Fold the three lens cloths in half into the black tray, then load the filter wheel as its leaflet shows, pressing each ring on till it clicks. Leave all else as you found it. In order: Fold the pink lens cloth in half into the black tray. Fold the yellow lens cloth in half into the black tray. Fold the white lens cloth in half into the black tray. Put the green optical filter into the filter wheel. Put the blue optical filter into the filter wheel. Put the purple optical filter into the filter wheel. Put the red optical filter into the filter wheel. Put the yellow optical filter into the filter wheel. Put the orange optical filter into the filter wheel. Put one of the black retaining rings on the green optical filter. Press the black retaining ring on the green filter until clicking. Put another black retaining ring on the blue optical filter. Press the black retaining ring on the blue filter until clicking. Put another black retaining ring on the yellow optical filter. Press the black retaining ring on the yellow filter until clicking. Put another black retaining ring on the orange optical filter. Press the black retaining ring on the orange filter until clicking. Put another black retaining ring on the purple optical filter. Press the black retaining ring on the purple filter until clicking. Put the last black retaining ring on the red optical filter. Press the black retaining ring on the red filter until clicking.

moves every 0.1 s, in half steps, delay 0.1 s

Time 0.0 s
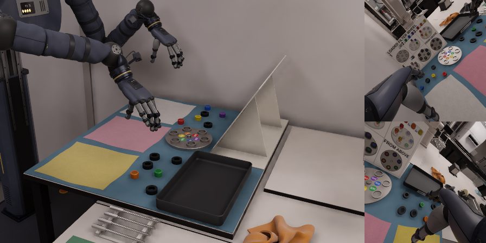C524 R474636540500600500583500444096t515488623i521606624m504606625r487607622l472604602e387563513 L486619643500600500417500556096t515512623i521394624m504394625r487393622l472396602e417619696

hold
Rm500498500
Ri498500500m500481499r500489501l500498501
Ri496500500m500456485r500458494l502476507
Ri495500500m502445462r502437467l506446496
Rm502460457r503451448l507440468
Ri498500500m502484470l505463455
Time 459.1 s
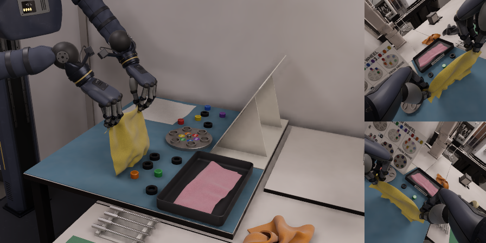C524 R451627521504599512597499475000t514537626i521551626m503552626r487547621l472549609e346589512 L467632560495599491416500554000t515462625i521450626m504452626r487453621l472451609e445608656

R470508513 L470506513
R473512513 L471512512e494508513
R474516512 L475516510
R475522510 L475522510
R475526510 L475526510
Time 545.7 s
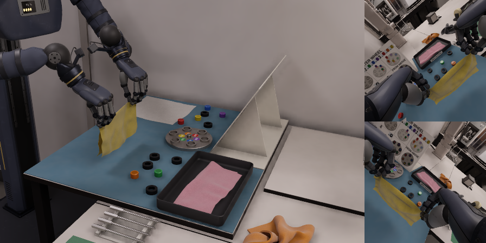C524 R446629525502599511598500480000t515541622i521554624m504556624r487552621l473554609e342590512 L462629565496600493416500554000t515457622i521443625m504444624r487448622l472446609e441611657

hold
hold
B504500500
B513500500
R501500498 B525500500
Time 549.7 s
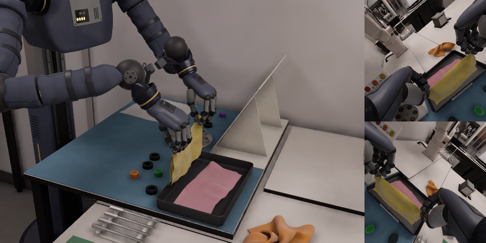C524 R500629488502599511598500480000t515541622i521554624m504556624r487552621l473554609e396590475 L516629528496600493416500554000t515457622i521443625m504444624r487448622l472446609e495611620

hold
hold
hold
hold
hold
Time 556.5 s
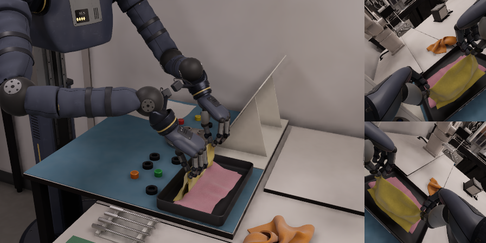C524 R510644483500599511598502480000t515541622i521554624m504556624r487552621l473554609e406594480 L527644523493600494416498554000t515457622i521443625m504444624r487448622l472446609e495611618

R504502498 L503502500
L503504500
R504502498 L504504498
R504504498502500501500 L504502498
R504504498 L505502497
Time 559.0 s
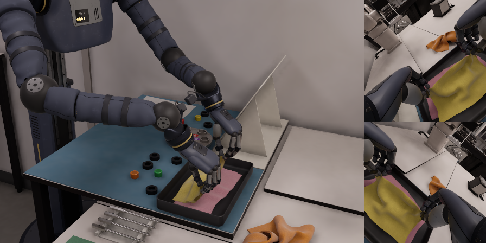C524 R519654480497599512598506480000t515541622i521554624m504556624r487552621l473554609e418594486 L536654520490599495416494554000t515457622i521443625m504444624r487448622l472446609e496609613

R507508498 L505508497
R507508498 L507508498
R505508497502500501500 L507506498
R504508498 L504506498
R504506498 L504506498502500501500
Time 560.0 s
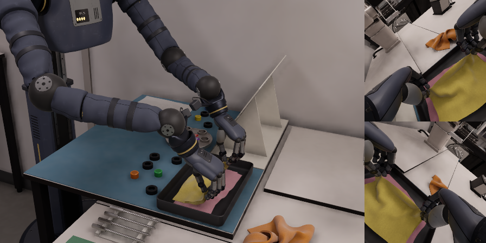C524 R521657479496599513598506480000t515541622i521554624m504556624r487552621l473554609e422594488 L538657519489599495416493554000t515457622i521443625m504444624r487448622l472446609e496608611

R503504500 L504504498
R503504500500500503500
L503502500
R501502498500500500500
R501502498 L500502500
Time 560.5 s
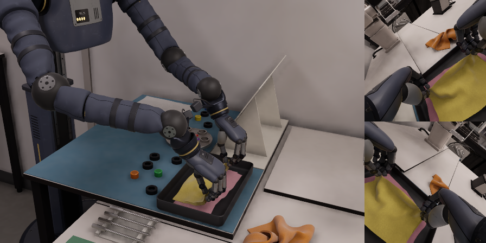C524 R522658478495599513598507480000t515541622i521554624m504556624r487552621l473554609e423594489 L539658518489599495416494554000t515457622i521443625m504444624r487448622l472446609e496607610

L500502500
hold
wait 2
R500500500 L500500500
L501502498
R503502500
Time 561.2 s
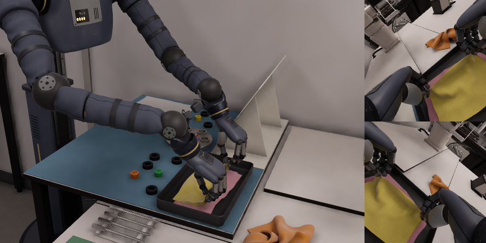C524 R522658478496599513598507480000t515541622i521554624m504556624r487552621l473554609e423594489 L539659518489599495416494554000t515457622i521443625m504444624r487448622l472446609e496607610

R504502498 L503502500
R504504498 L504502498
R504504498 L505504497
R506504500 L505504497
R507504498 L507506498
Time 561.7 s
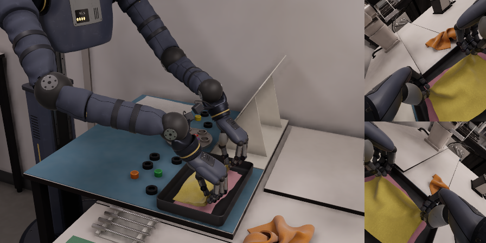C524 R523659478496599513598507480000t515541622i521554624m504556624r487552621l473554609e425594490 L540659518489599495416494554000t515457622i521443625m504444624r487448622l472446609e496607609

R507506498 L507506498
R505508497 L507506498499500502500
R505510497 L505508497
R507510498 L505508497
R507508498 L505508497
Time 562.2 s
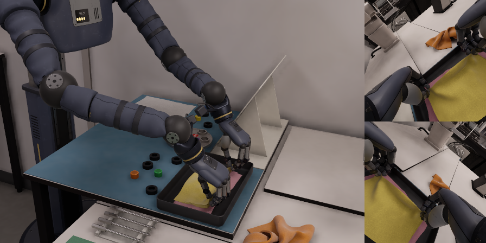C524 R525661477496599513598507480000t515541622i521554624m504556624r487552621l473554609e428593492 L542661517489599495416493554000t515457622i521443625m504444624r487448622l472446609e496606608

R505506497 L507508498
R505506497 L504508498
R506506500 L504508498
R504506498 L504506498
R501506498 L503504500
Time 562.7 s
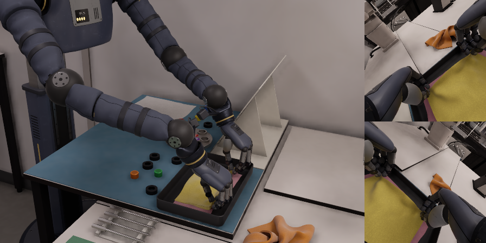C524 R527663477496599513598507480000t515541622i521554624m504556624r487552621l473554609e431593494 L543664516489599495416493554000t515457622i521443625m504444624r487448622l472446609e496605606

R501504498 L501504498
hold
R503502500 L500500500
L502500501
hold
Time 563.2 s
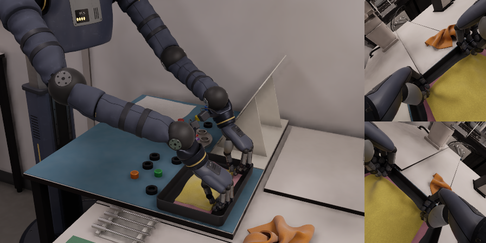C524 R527664476496599513598507480000t515541622i521554624m504555624r487552621l473554609e432592495 L543664516489599495416493554000t515457622i521443625m504444624r487448622l472446609e496605606

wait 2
Rt501504499i500497499r500501500l499500500 Lt501497499i500504499r500499500l500499500
Rt500499500i500502500m500503500r500505500l499505500 Lt500503500i500500499m500498500r500495500l500495500
Rt500492502i500507501m500506501r500508500l500506500 Lt500510502i500495501m500494501r500490500l500494500
Rt500490502i500508501m500507501r500508500l500510500 Lt500512502i500494501m500493501r500490500l500492500
Ri500507501m500507502r500507500 Ll500493500
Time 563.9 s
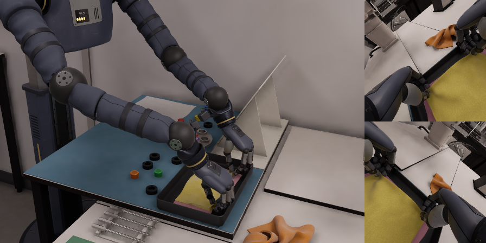C524 R527664476496599513598507480007t515536623i521558625m504558624r487558621l473559609e432592495 L544664516489599495416493554008t515463624i521441625m504440625r487441622l472440609e496605606

R500500500i500503500m500506501l500505500
Rm500505501r500503500 Li500499500
hold
Rm500504501r500502501
hold
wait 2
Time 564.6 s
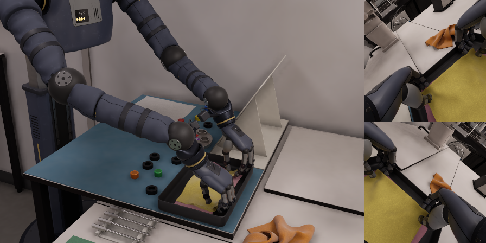C524 R527664476496599513598507480018t515531624i521563625m504564625r488564621l473565609e432593495 L544664516489599495416493554018t515470624i521437626m504437625r487437622l472435609e496605606

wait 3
Rr500500499
hold
Rm499502500
hold
hold
R500496500m500502501r500500501 L500498500
R501494498 L501496498
R501494498 L501494498
R500494500m501500500 L500492500
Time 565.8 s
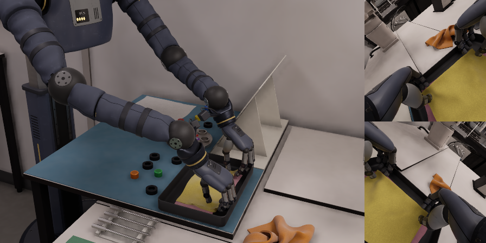C524 R527663476496599513598507480019t515531624i521563625m504565626r487564622l473565609e432592494 L544664516489599495416493554018t515470624i521437626m504437625r487437622l472435609e497605606

R500494500m500499500 L500492500
R500494500 L500492500
R500492500 L500490500
R499490502m500499500 L500490500
R499488502498500499500 L499490502501500498500
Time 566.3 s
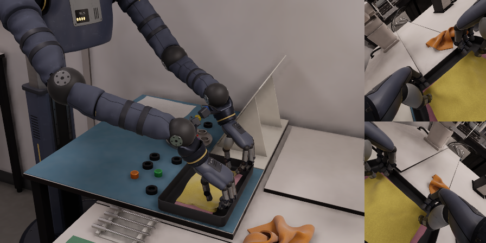C524 R527661476496599513598507480018t515531624i521563625m504564626r487564622l473565609e431592493 L544661516489599495416493554018t515470624i521437626m504437625r487437622l472435609e497605606

R497488500 L499488502500500497500e508496507
R497488500 L499488502e508498507
R499486502501500498500 L500486500
R499486502 L497486500
R497484500498500499500 L496484502498500499500
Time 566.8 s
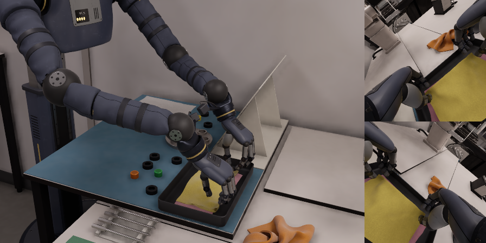C524 R527658476497599513598505480018t515531624i521563625m504563626r487564622l473565609e429592491 L543657516490599495416495554018t515470624i521437626m504437625r487437622l472435609e498605607

R494484500498500499500 L495484503
R493482502 L495482503
R492482503 L495482503501500498500
R490482505 L492484503
R490482505498500499500e482496484 L489482504498500499500
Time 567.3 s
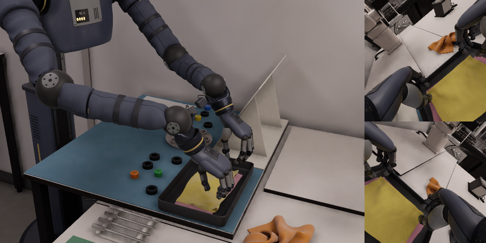C524 R525653477498599512598505480018t515531624i521563625m504563626r487564622l473565609e425593488 L542653517491599495416496554018t515470624i521437626m504437625r487437622l472435609e498605609

R490482505 L489482506
R490484505500500497500 L490484505
R490484505 L489486504501500498500
R489486504 L489484504
R489486504 L489486504498500499500
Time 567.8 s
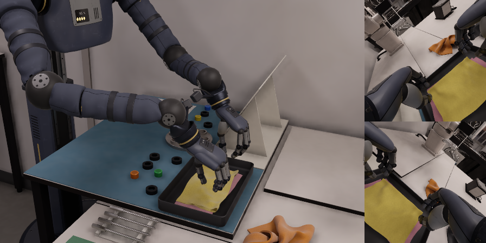C524 R523649478499599511598503480018t515531624i521563625m504563626r488564622l473565609e420592485 L539649518493600494416497554018t515470624i521437626m504437625r487437622l472435609e498606612

R489486504 L490486505498500499500
R489486506498500499500 L489486506
R489488506 L489488506
R489488504 L489490504498500499500
R492488503501500498500 L489490504
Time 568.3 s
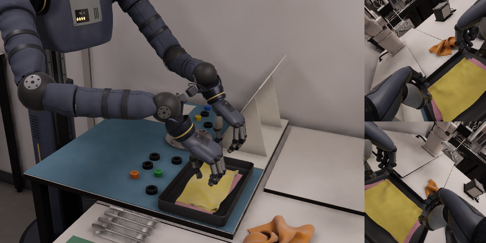C524 R520646479500599511598502479018t515531624i521563625m504563626r487564622l473565609e416592483 L536646519494600493416498554018t515470624i521437626m504437625r487437622l472435609e498607614

R492492503 L490490505
R490492505 L492492503
R490492505498498499500 L493492502
R492494503 L493494502501500498500
R493496502 L493494505
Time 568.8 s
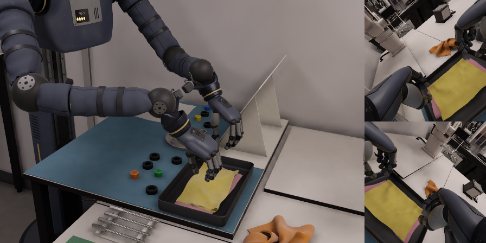C524 R517644480501599510598501480018t515531624i521563625m504563626r487564622l473565609e413593482 L534644520494600493416499554018t515470624i521437626m504437625r487437622l472435609e497608615

R495496503 L493494502
R495494503 L495496503498500499500
R496494502 L495496503
R496496502 L495496503
R496498502 L496496502
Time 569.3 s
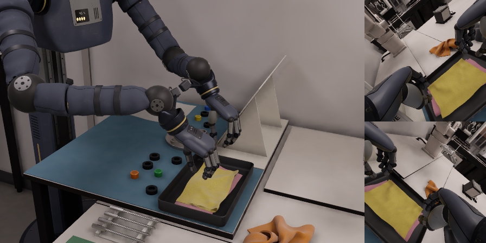C524 R516642481501599510598501480018t515531624i521563625m504563626r487564622l473565609e412593481 L533642521495600493416500554018t515470624i521437626m504437625r487437622l472435609e497609616

R496498502
L499500502
hold
hold
hold
B497500500
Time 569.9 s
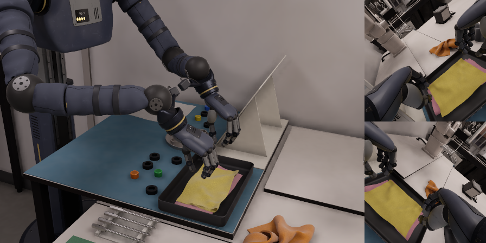C524 R516642481501599510598501480018t515531624i521563625m504563626r487564622l473565609e411593481 L532642521495600493416500554018t515470624i521437626m504437625r487437622l472435609e497609616

B488500500
B476500500
R495494503500500497500 B464500500
R493492505 B453500499
B444500499
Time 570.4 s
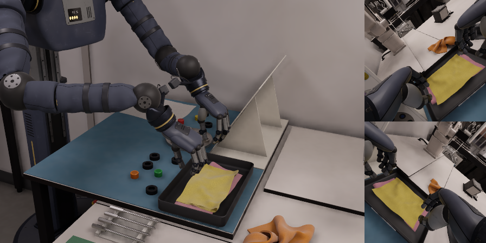C524 R504642489502599511598500480018t515531624i521563625m504563626r487564622l473565609e399593489 L521642529495600493416500554018t515470624i521437626m504437625r487437622l472435609e485609624

B438500499
B436500499
B435500499
B438500500
B443500500
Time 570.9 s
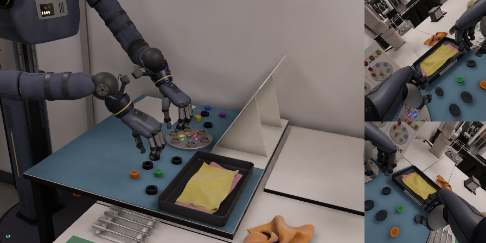C524 R475642508502599511598500480018t515531624i521563625m504563626r488564622l473565609e371593508 L492642548495600493416500554018t515470624i521437626m504437625r487437622l472435609e457609643

B451500499
B461500499
B473500500
B486500500
hold
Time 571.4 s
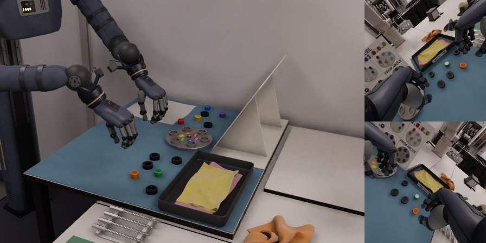C524 R460642519503599510598500480018t515531624i521563625m504563626r488564622l473565609e355593519 L477642558496600493416500554018t515470624i521437626m504437625r487437622l472435609e442609653

hold
hold
hold
hold
hold
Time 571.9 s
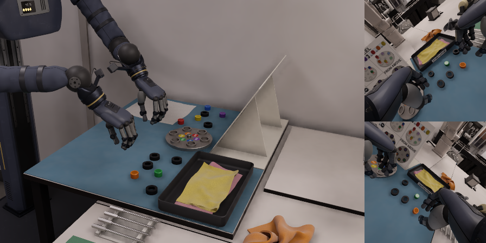C524 R460642518502599511598500480018t515531624i521563625m504563626r488564622l473565609e355593518 L477642558495600493416500554018t515470624i521437626m504437625r487437622l472435609e443609653

hold
Rt500499500i500501500m500501500l500501500 Lr500499500l500499500
R496500502t500491500i500509500m500509500r500509500l500509500 L499500507t500509500i500491500m500491500r500491500l500491500
R489500504t500483500i500517500m500514500r500517500l500515500 L497500513t500517500i500483500m500483500r500487500l501487500
R485502505497500500500t500483500i500516500m500515500l500514500 L497502519501498498500t500524500i500476500m500477500r500481500l500477499
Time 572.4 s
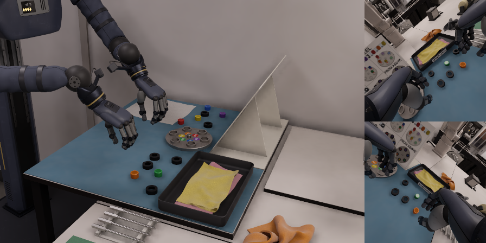C524 R460642518502599511598500480035t515522625i521572625m504571626r487573622l473574609e355593518 L477642559495600493416500554035t515478625i521428626m504428626r487429622l472426610e442609654

R482502505m500511500r500510499 L497502519t500526500i500475500m500475500r500476500l499477497
R478504507l500505500 L496504523t500524499i500479500m500477500r500473500l500480494
R475504507499498502500t500499500 L496504529503498500500m500484500l500488495
R471504509497498500500 L495506536i500493499r500491499
R468504512497500500500 L493506539501498498500
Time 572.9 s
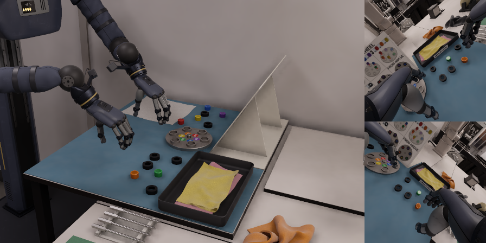C524 R453643520502600508598500481055t515512625i521581625m504582626r487583621l473584609e349594517 L476643566496600494415500553096t515509624i521398626m504396626r487397622l472399604e442611660

R463504512497500500500 L492508546501496498500l500498499
R460506513496498502500 L490506547504496498500
R458506514496498502500 L491508550
R457508516496498502500 L492508552504498498500
R456506514 L492508552504496498500
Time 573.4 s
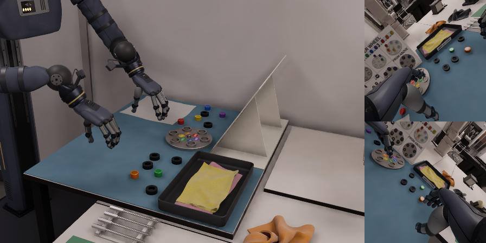C524 R443645523501600505598500481055t515512625i521581625m504582626r487583621l473584609e339595516 L474645579498600497414500551096t515510624i521397625m504396626r487396622l472397603e440614672

R458506514496500502500 L492508549
R463506512 L492506546501498498500
R467506511497498500500 L493506542501498498500
R470504510497498500500 L494506537503498500500
R474504509 L496506531503498500500e500496527
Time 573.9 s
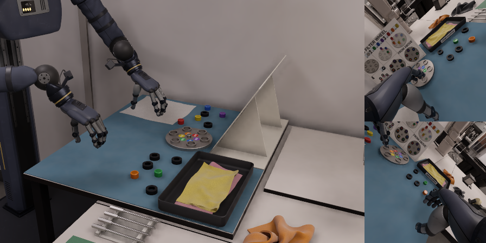C524 R433646527501600501598500482055t515512625i521581625m504582626r487583621l473584609e329595515 L472647591499600499412500548096t515510624i521397625m504396626r487396622l472397603e438614682

R478502507499500502500 L496504526503498500500e501496523
R482502505 L496504520e500498518
R485502505499498502500 L497502516501498498500e497498516
R489502504 L498502514
R493500502
